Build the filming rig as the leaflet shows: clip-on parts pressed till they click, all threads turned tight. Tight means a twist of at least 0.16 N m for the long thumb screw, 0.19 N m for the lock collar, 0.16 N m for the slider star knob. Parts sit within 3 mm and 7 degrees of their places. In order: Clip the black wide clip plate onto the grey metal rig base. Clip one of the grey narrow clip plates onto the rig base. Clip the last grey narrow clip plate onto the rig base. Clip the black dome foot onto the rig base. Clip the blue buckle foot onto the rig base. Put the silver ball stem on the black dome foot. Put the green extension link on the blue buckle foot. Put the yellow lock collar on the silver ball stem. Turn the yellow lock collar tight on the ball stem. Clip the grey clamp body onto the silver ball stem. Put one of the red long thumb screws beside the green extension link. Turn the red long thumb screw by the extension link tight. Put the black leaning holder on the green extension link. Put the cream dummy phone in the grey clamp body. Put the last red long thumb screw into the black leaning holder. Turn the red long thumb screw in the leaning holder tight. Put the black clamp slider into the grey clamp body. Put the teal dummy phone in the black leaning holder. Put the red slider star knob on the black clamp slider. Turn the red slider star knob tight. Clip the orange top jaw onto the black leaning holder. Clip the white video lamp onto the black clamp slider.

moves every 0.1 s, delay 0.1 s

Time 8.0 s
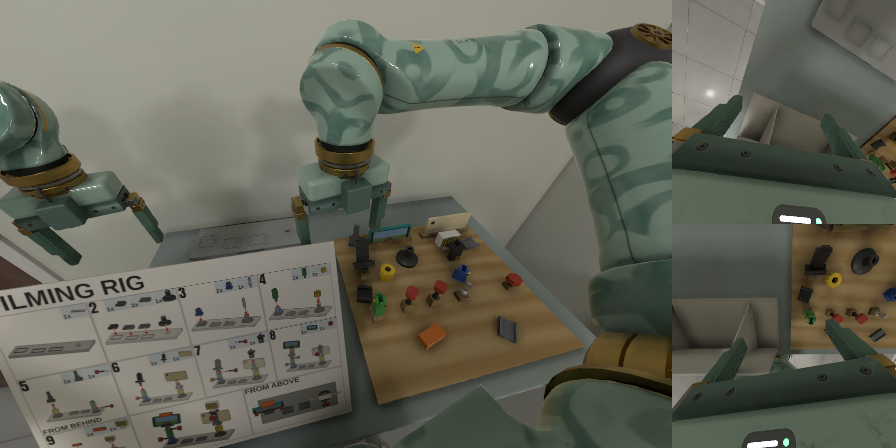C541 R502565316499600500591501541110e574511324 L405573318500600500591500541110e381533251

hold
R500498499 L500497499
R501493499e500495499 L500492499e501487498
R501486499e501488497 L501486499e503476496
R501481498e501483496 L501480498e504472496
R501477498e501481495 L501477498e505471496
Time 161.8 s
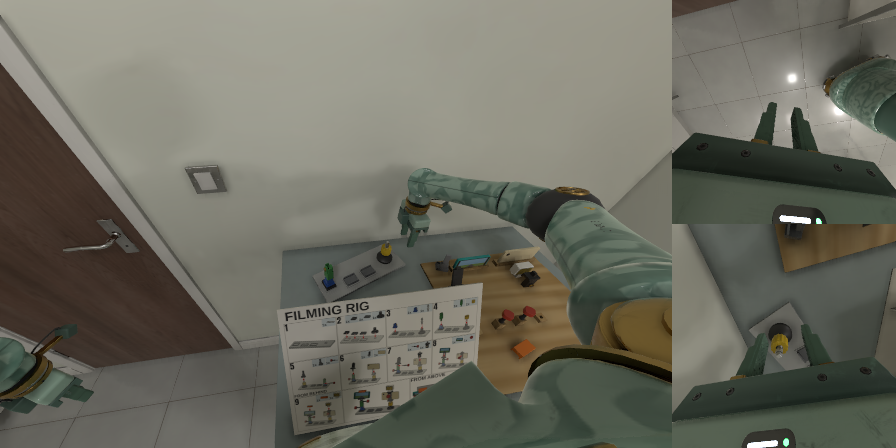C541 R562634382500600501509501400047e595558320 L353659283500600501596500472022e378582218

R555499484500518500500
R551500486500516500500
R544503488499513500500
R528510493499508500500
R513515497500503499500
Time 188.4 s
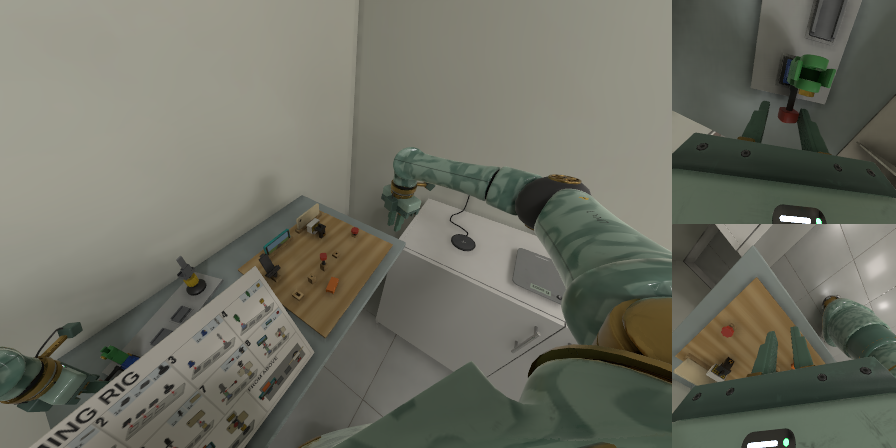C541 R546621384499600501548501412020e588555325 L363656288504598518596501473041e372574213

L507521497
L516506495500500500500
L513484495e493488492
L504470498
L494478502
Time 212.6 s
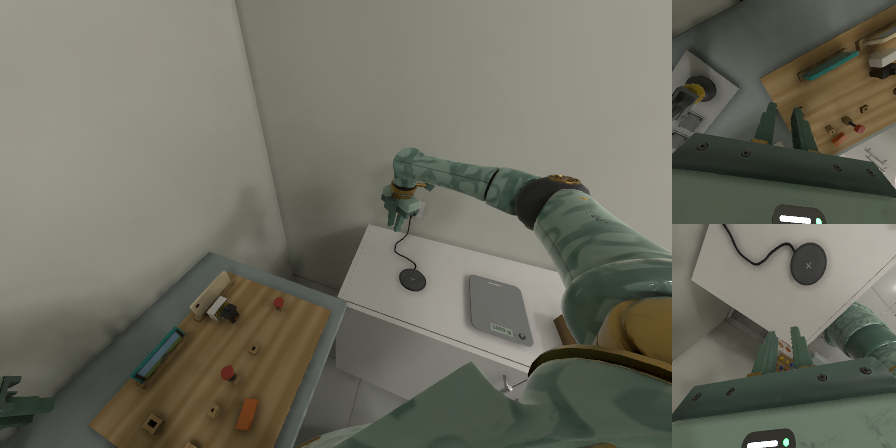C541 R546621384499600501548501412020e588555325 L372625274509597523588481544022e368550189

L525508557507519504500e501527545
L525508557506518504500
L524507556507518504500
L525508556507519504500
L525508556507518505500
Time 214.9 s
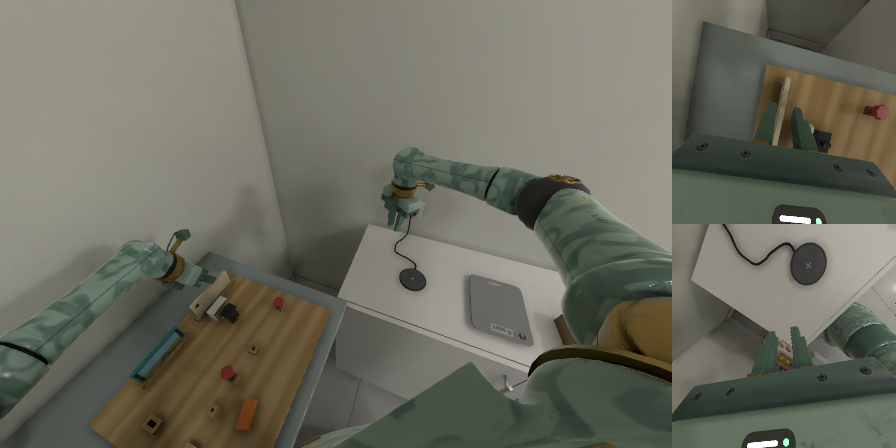C541 R546621384499600501548501412020e588555325 L405641349515591539593500463022e395578257

L503517507
L503516507
L503514507
L502508504
hold
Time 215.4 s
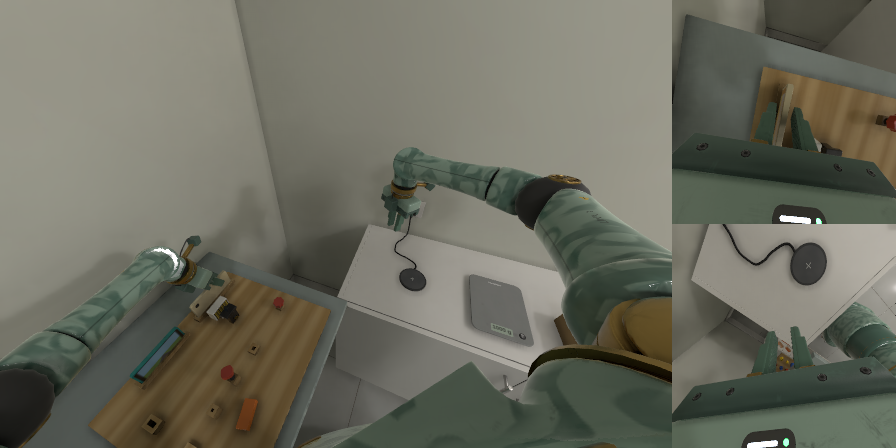C541 R546621384499600501548501412020e588555325 L407651353516591539593499463022e405580263

L499500499
hold
hold
L500499500500500500478
hold
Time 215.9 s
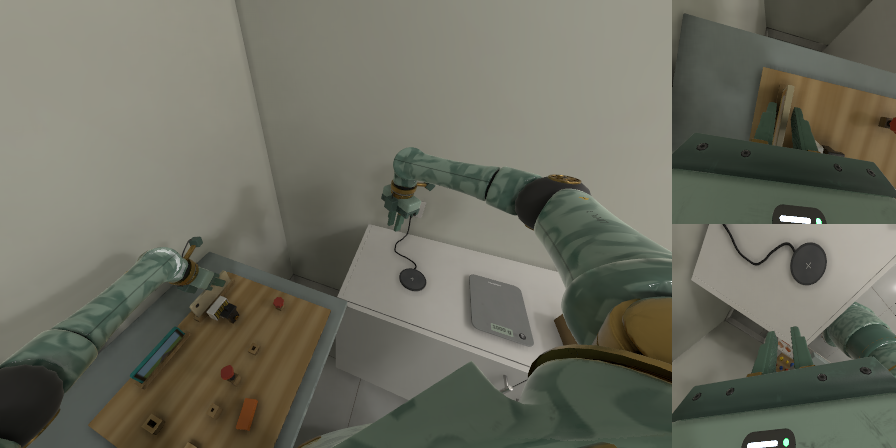C541 R546621384499600501548501412020e588555325 L407652354516591539593500463022e405580263

hold
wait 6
L500498500
hold
hold
hold
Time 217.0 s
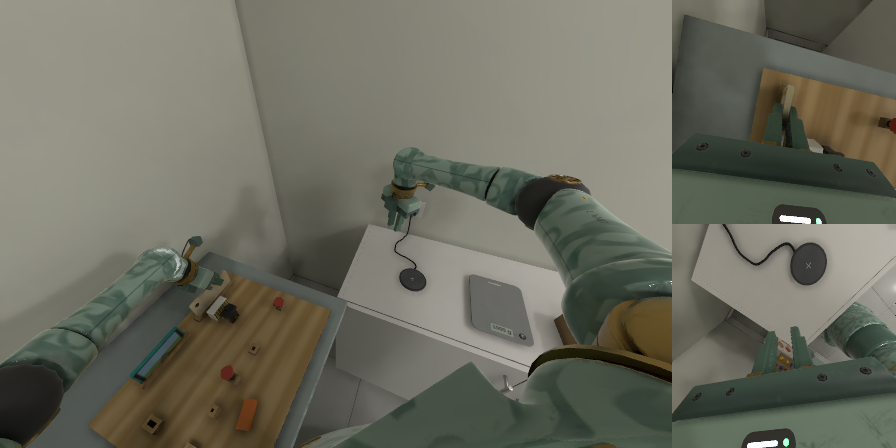C541 R546621384499600501548501412020e588555325 L407651354516591539593499463007e405580263

L500487499
L497475500
L485471505
L472472508
L462472501
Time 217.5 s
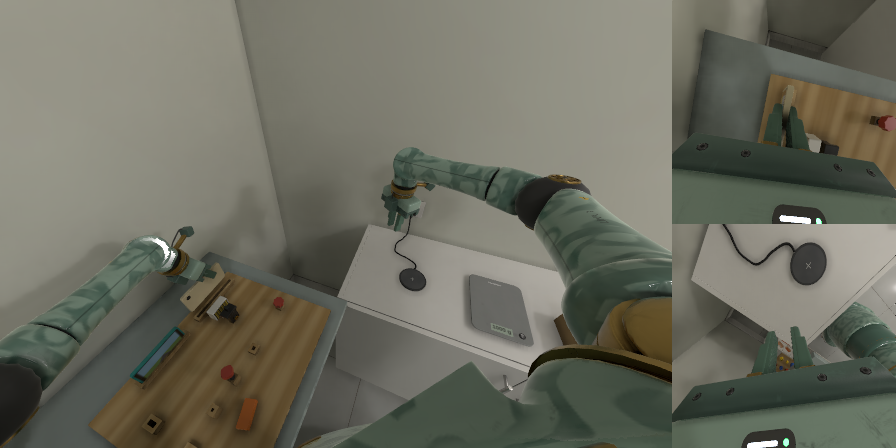C541 R546621384499600501548501412020e588555325 L402641355516590539593499463007e402577263

L456474489
L459478472e465494471
L464482457e456499454
L469487448e458500446
L471488446
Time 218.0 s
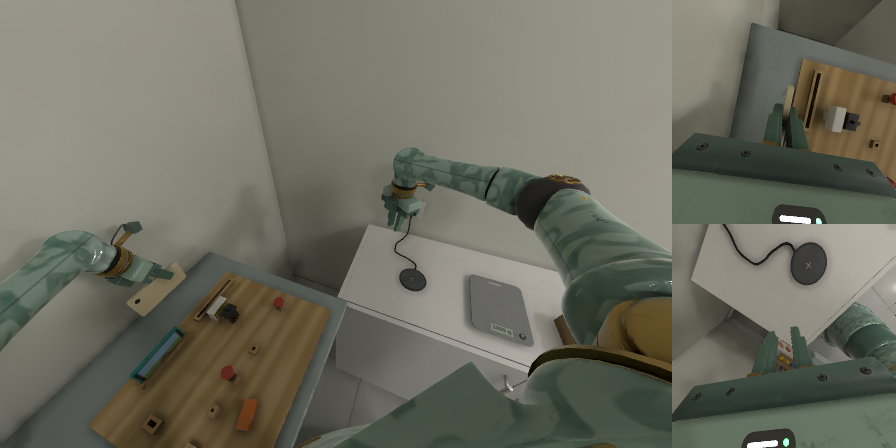C541 R546621384499600501548501412020e588555325 L381629342515590540593500464007e388572252

L472488447500499500500
L472488448499498500500
L472489447499496499500
L471488447499493499500
L471488447499493500500
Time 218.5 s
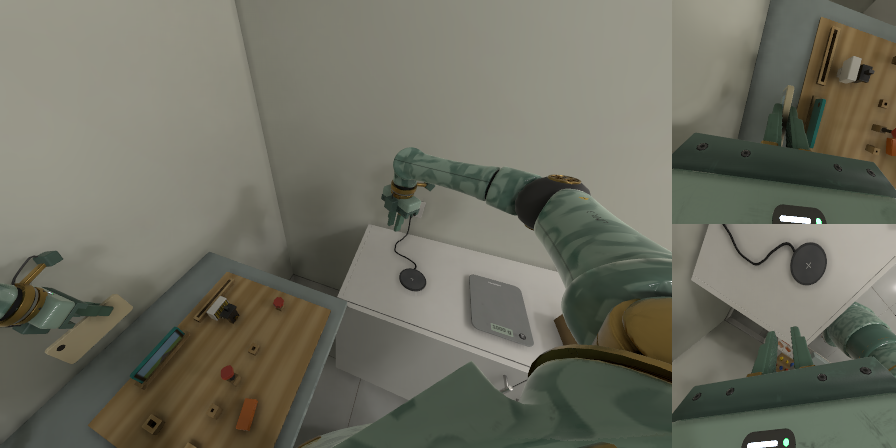C541 R546621384499600501548501412020e588555325 L364623313513590540595500468007e372568223

L471488447500493500500
L471489447500493500500
L471489447499493499500
L471489447499492499500
L470488448500492500500
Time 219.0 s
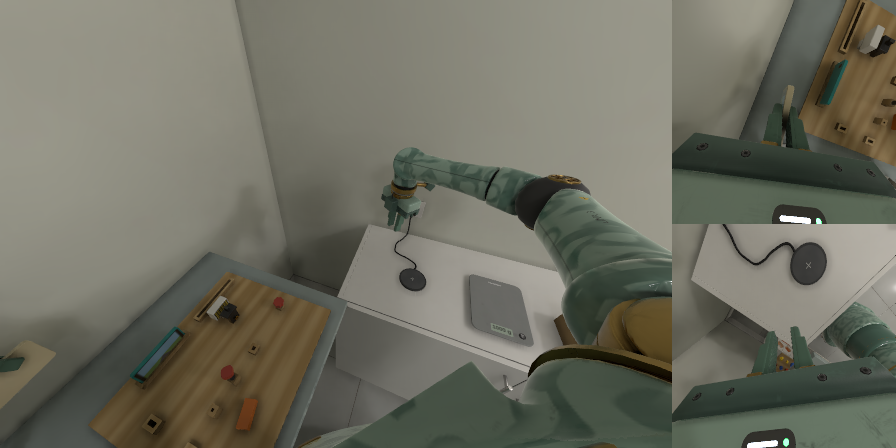C541 R546621384499600501548501412020e588555325 L348616285508591542598500482007e367556197

L472488447500493500500
L475491448500493500500
L490500455500493500500
L506509465500494500500
L511515480
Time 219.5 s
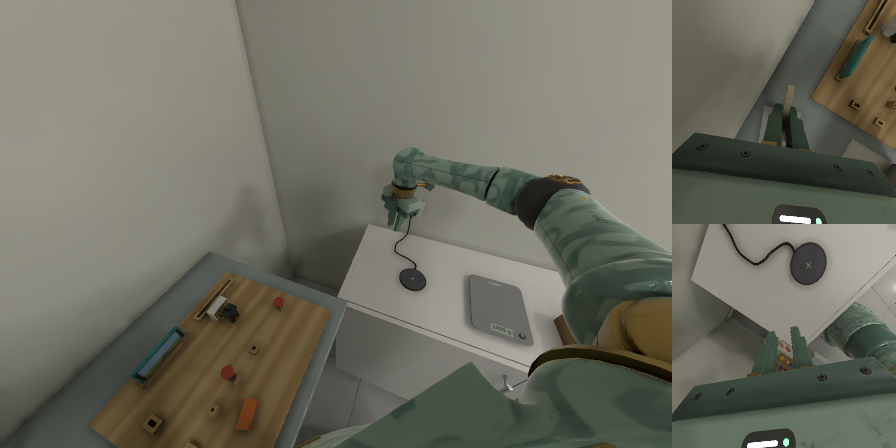C541 R546621384499600501548501412020e588555325 L337614258501590543600500496007e371538179

L509516492499499499500
L504511498
hold
hold
hold
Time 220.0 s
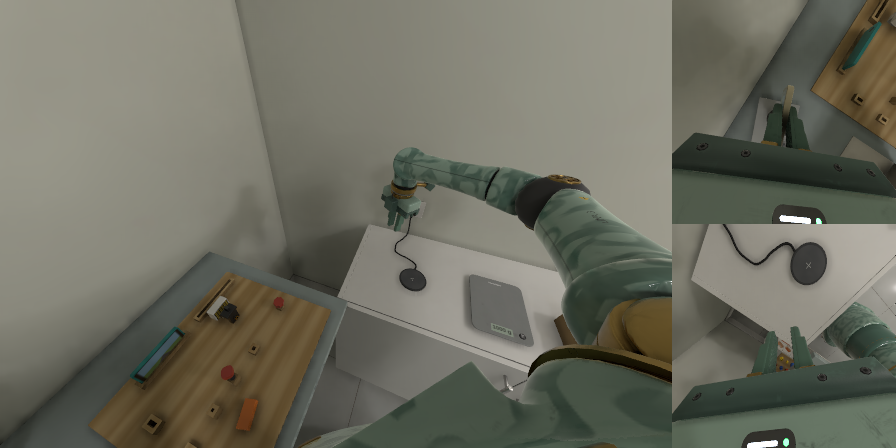C541 R546621384499600501548501412020e589555325 L340619254501591542600499498007e372535176

hold
hold
hold
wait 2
L501499499500500501500
L503499499500500503500
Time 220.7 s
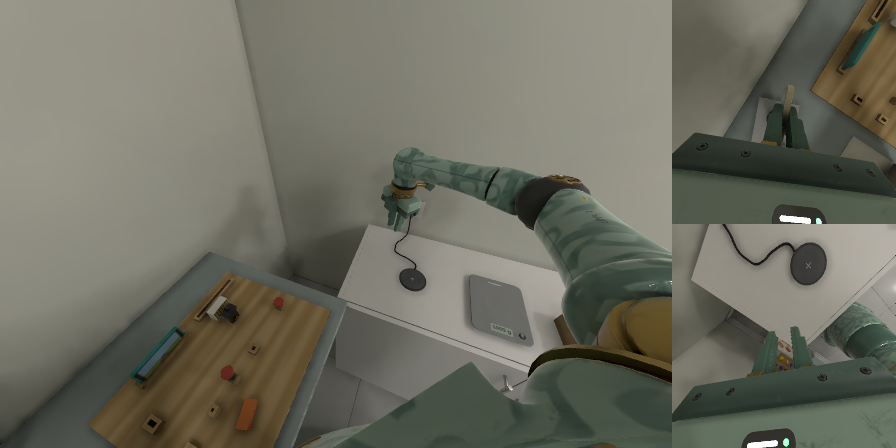C541 R546621384499600501548501412020e588555325 L340619255501591543600500498007e371535176

L504500500500499503500
L504500499500499503500
L503501499500500503500
L501502500
L500504500
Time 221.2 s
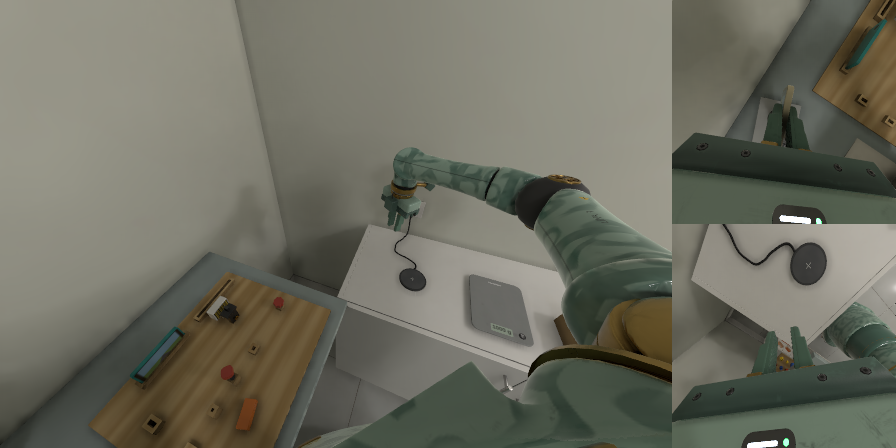C541 R546621384499600501548501412020e588555325 L341620254496590543600505499007e372533175

L500505500
L501505500
L502504499
L502503499
L502504499
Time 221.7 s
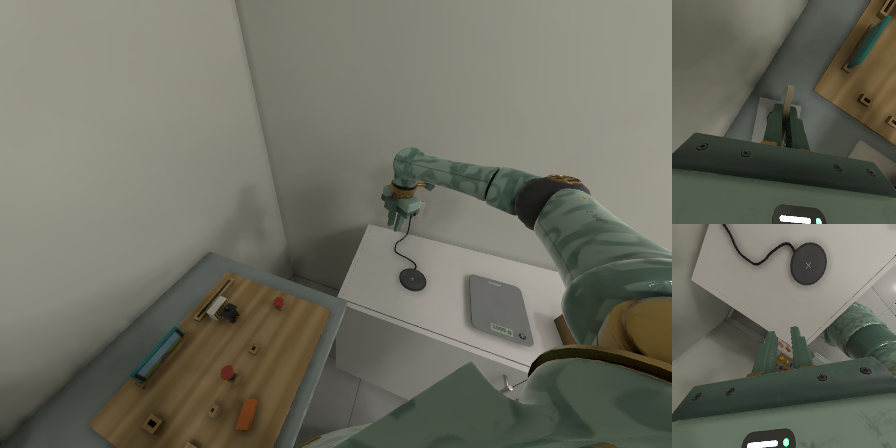C541 R546621384499600501548501412020e588555325 L342622254496590543600505499007e372534176

L502504499
L502504500
L501504500
L500504500
L500504500
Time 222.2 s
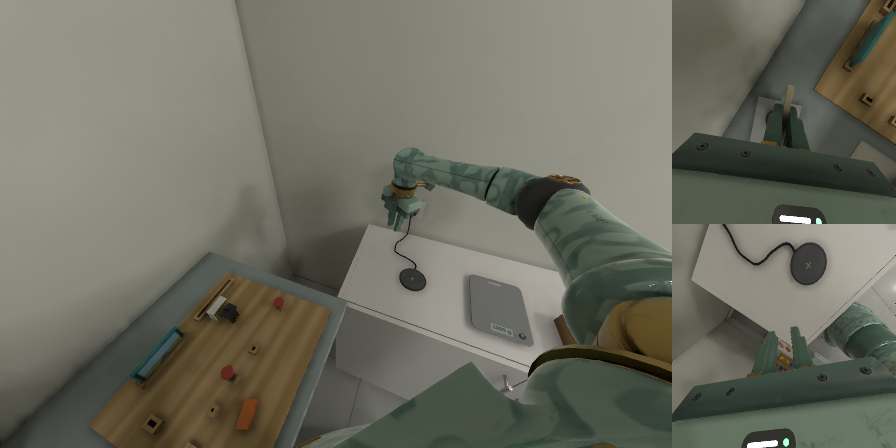C541 R546621384499600501548501412020e588555325 L342625254496590542600505499007e371535177

L500505499
L500505499
L500504500
L499502500
hold
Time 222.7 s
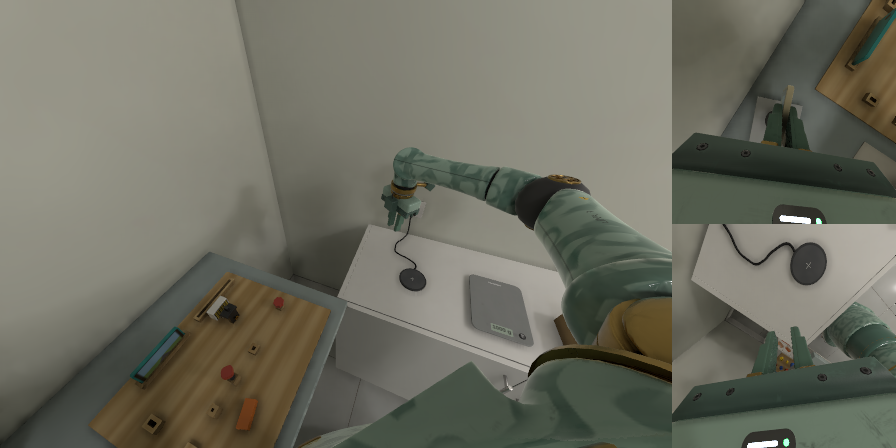C541 R546621384499600501548501412020e588555325 L342628255496590542600505498007e371537177

L500500499
hold
hold
L500500500500500500515
hold
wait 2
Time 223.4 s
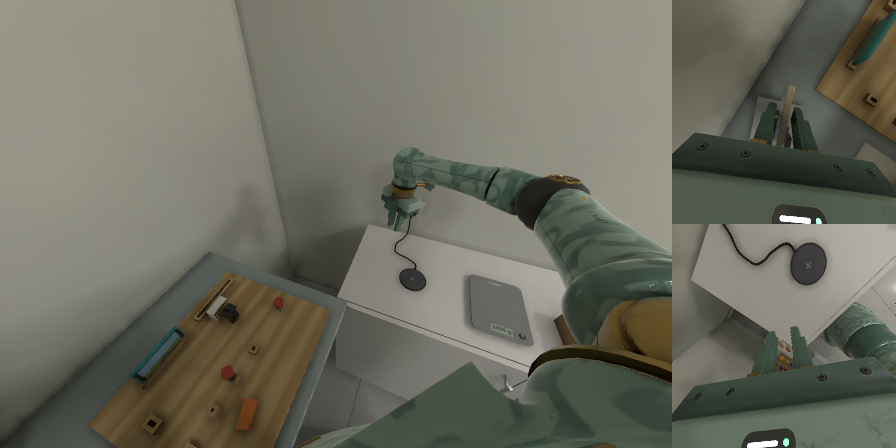C541 R546621384499600501548501412020e588555325 L342628254496590543600505499022e371537178

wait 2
L501490495
L502480490500500500520
L502476489
L503477491501501499500
L511481498502506497500
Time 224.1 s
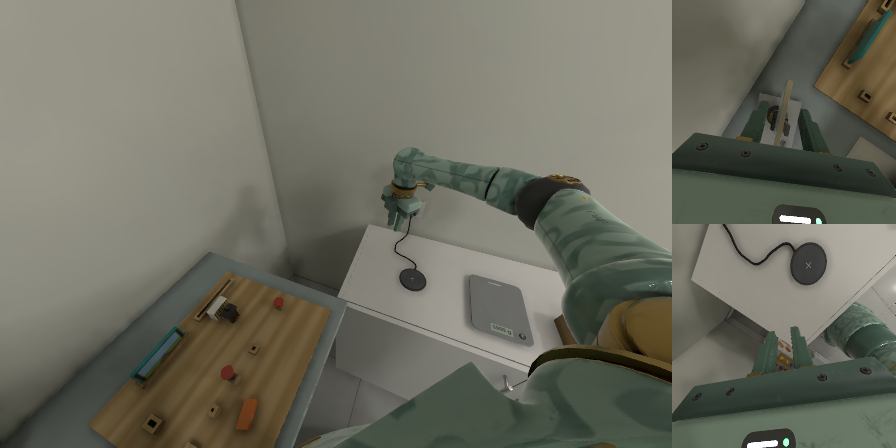C541 R546621384499600501548501412020e588555325 L342621251496590543600505499042e373531175

L522487507502512494500
L537499516504518491500
L550511522506521490500
L555516525507521490500
L555516525508521490500
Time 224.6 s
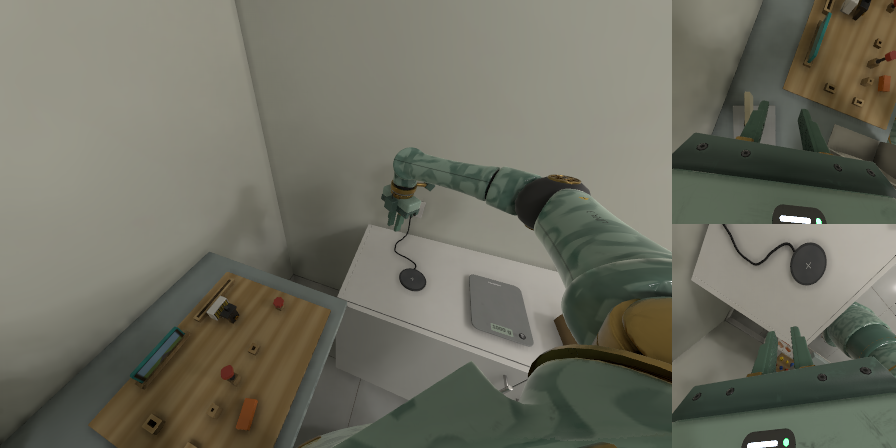C541 R546621384499600501548501412020e588555325 L358618256518587547596494474042e373532174

L555516524510520489500
L555516523511519489500
L555516523511519490500
L555515524512519490500
L554515524513518490500e499537527
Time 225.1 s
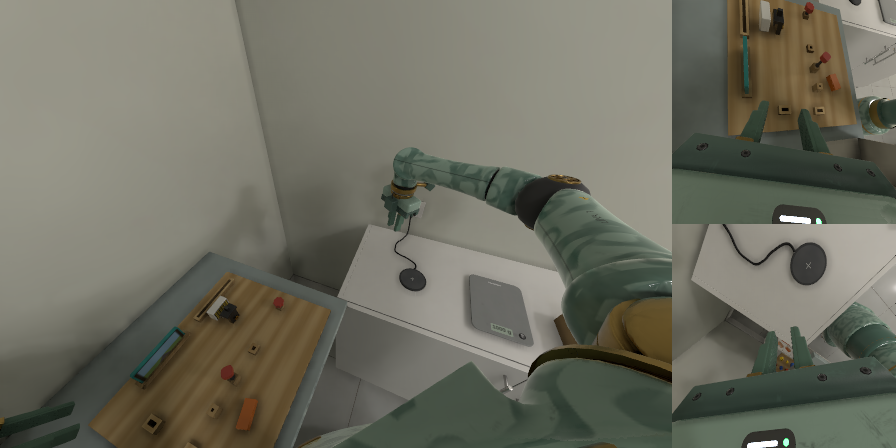C541 R546621384499600501548501412020e588555325 L389627270552571548577486437042e369549184

L553515523514517490500
L553515523515517490500
L552516522515516490500e517553525
L543520518514513490500e525557519
L533523513512510492500e529553515
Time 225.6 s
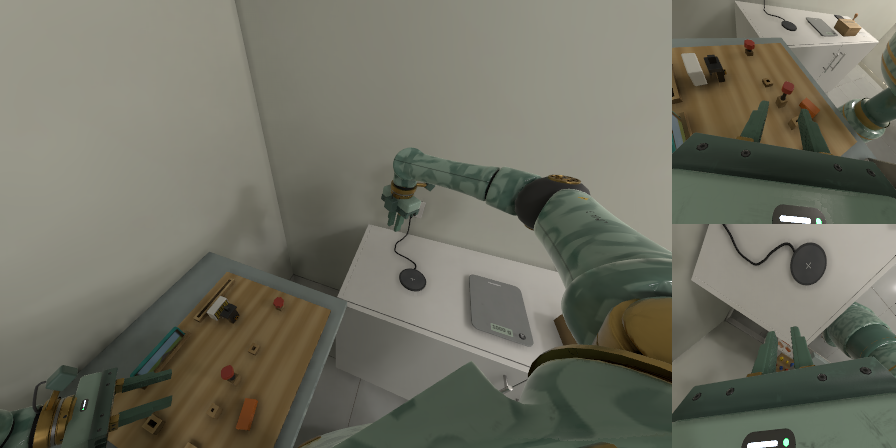C541 R546621384499600501548501412020e588555325 L419636283579546541549494413042e373573199

L524519510508505496500e525538510
L518512508503501499500e517522505
L510505504500500500500
hold
hold
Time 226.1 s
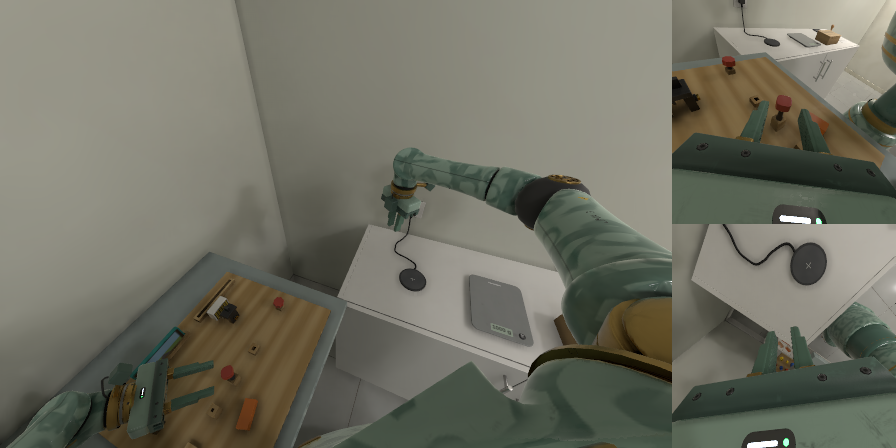C541 R546621384499600501548501412020e588555325 L431645288586534538540501408042e384591204

hold
hold
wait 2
L506503502
L512505505
L514505506500499500500
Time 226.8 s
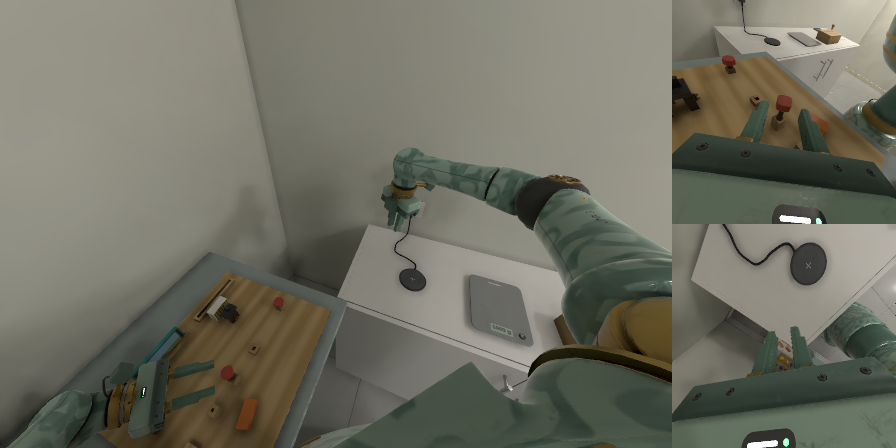C541 R546621384499600501548501412020e588555325 L432645289586534538540501408042e384592204

L513505506
L512505505
L511504504
L507502503
hold
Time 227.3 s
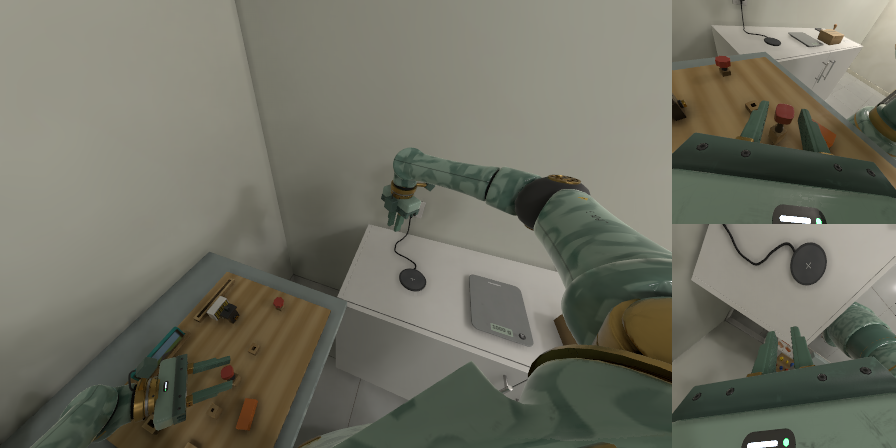C541 R546621384499600501548501412020e588555325 L439648292586534538541501409042e387595207

hold
L500500499500500500460
L500500499500500500460
L500499499500500500473
hold
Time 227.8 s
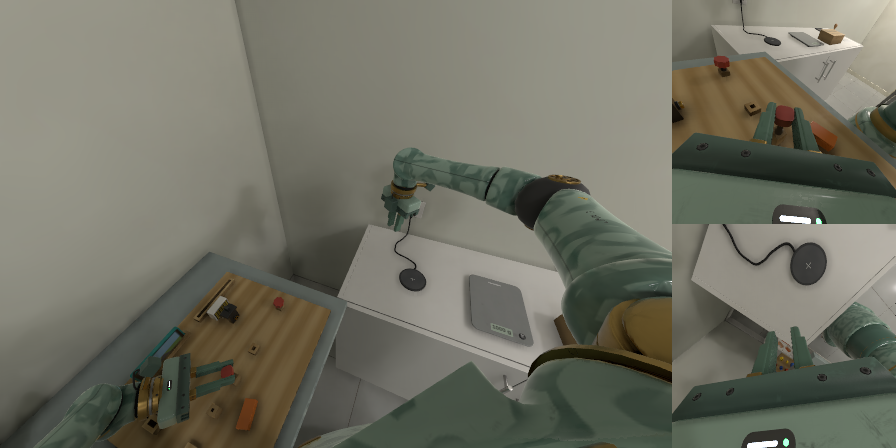C541 R546621384499600501548501412020e588555325 L440648292586534538541501409023e388596207

L500500500
hold
hold
L500488500
L500476499
L495475495498501502500
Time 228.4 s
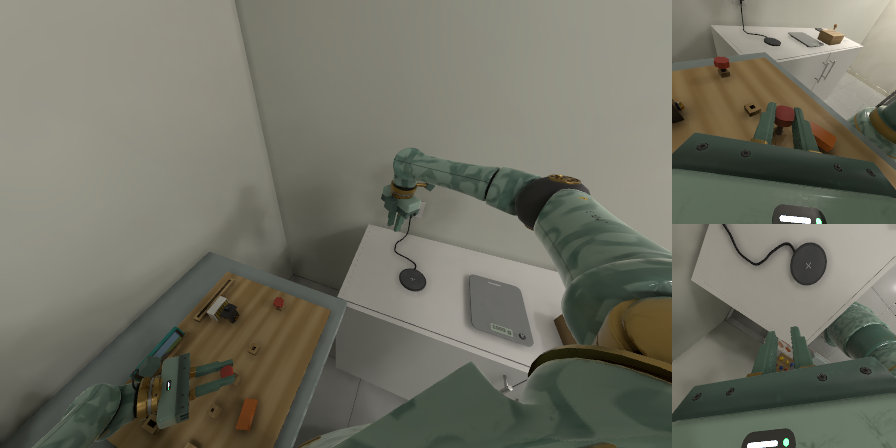C541 R546621384499600501548501412020e588555325 L440646292586534538541501409023e387595207

L487480490494501504500
L473490481488502508500
L461500472483502512500
L452503467480500515500
L449502465479498517500e480460490
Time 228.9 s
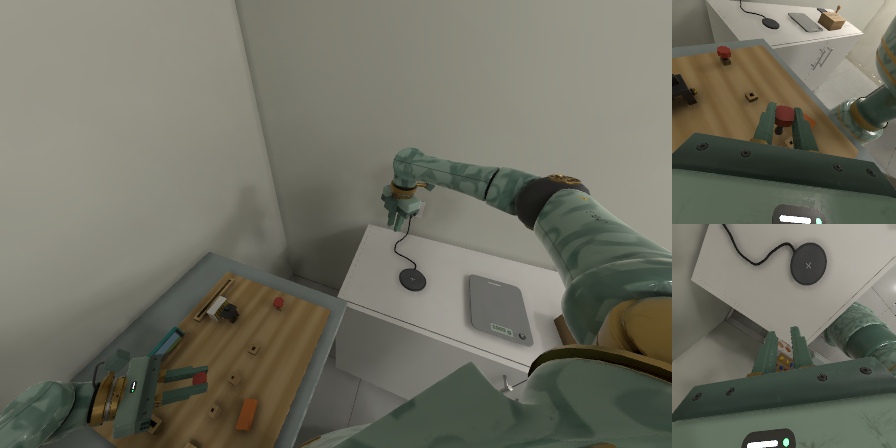C541 R546621384499600501548501412020e588555325 L428639284581551530540490409023e376581202

L448500465479496517500
L447497465479494518500
L447494465480492518500
L447492464482490518500
L449489463483489519500
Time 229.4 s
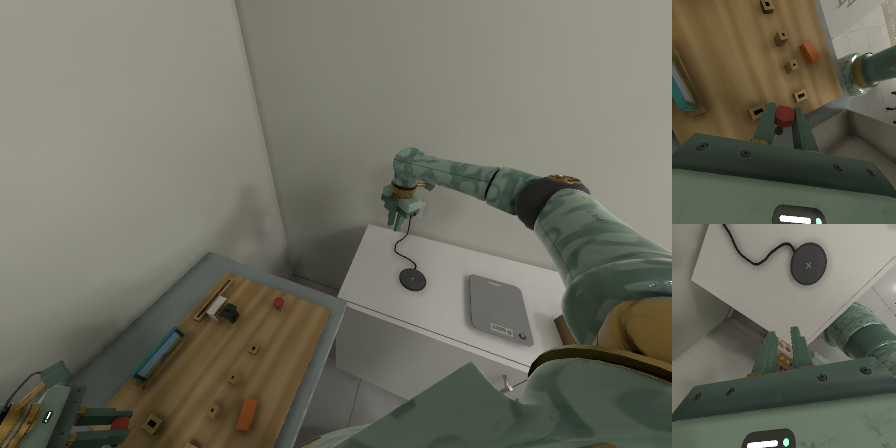C541 R546621384499600501548501412020e588555325 L400637265557582511555472421023e369561194

L449486464484488519500
L450484464485486519500
L452481463486485519500
L454478462487485519500
L455476461488484520500
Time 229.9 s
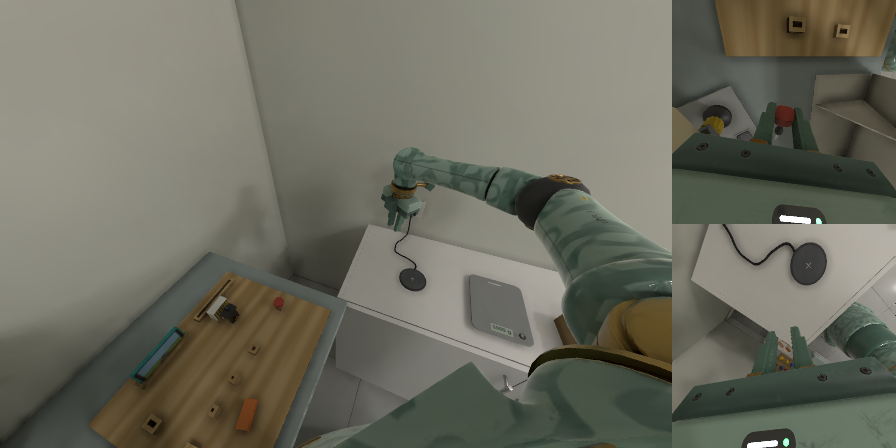C541 R546621384499600501548501412020e588555325 L372629245524597495582477447023e369545183

L458474461489483520500
L460471460490482520500
L463469459491482521500
L468471460492482520500e511479484
L473480463494484518500
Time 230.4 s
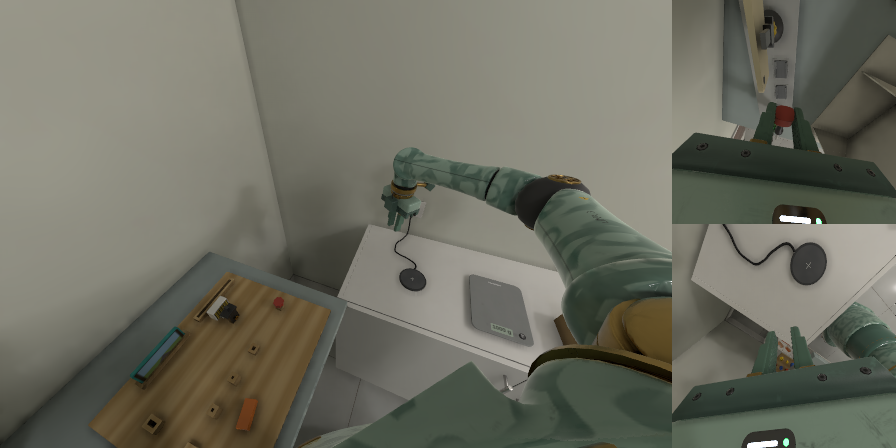C541 R546621384499600501548501412020e588555325 L349614224490597478598505480023e374531173

L478493468495486516500
L487518481497491510500
L496540494
L500550500
L500551500
